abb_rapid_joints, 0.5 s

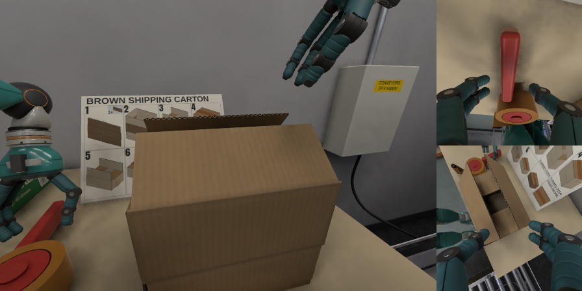R joints 81 64 -47 106 -78 82 -110, 465 -122 314, 13 43 -89, 98 -17 6, 66, tips 0 -42 145, 12 41 147, -12 41 147. L joints 77 61 -88 68 -69 83 -52, 456 341 50, -35 -12 -93, 34 -94 -1, 66, tips 0 42 145, 12 -40 146, -12 -41 147. Torso joints 484. Base. Head 0 20. Camera 201 0 300, 94 0 -34, 0 -100 0
T_ROB_R: MoveAbsJ [81.1,63.8,-47.1,105.5,-77.8,82.1,-110.1], vmax, fine, tool0;
T_ROB_R: g_MoveTo 66.1;
T_ROB_R: Set_thumb [0.0,-42.3,145.3];
T_ROB_R: Set_index [11.5,40.9,146.5];
T_ROB_R: Set_middle [-11.5,40.9,146.5];
T_ROB_L: MoveAbsJ [77.0,60.5,-87.6,67.9,-68.9,83.3,-51.6], vmax, fine, tool0;
T_ROB_L: g_MoveTo 66.1;
T_ROB_L: Set_thumb [0.0,42.4,145.3];
T_ROB_L: Set_index [11.5,-40.4,146.4];
T_ROB_L: Set_middle [-11.5,-41.1,146.7];
Set_torso [483.7];
Set_base [0.0,0.0,0.0];
Set_head [-0.1,20.1];

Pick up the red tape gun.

T_ROB_R: g_MoveTo 66.0;
T_ROB_R: Set_thumb [0.0,-42.0,145.3];
T_ROB_R: Set_index [11.5,41.2,146.5];
T_ROB_R: Set_middle [-11.5,40.3,146.5];
T_ROB_L: MoveAbsJ [75.8,59.7,-87.7,67.1,-69.4,82.0,-52.0], vmax, fine, tool0;
T_ROB_L: g_MoveTo 64.9;
T_ROB_L: Set_thumb [0.0,39.9,145.2];
T_ROB_L: Set_index [11.5,-38.1,146.4];
T_ROB_L: Set_middle [-11.5,-38.6,146.7];
